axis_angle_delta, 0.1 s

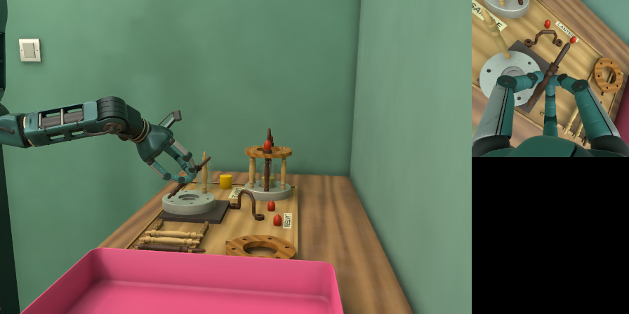R 388 243 126, 61 35 -71, 42 -90 -9, 6, tips 0 -22 152, 5 3 151, -6 3 152. Base. Camera 849 -670 387, -34 92 -21, 94 35 1

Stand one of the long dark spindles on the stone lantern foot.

position: -1.6 3.1 1.1; rotation: 0.44 -0.86 0.25 9.3; gripper: 2.5; thumb: 0.0 2.7 -1.5; index: -3.0 -1.8 -2.7; middle: 2.9 -1.8 -2.7
base: 0.0 0.0 0.0
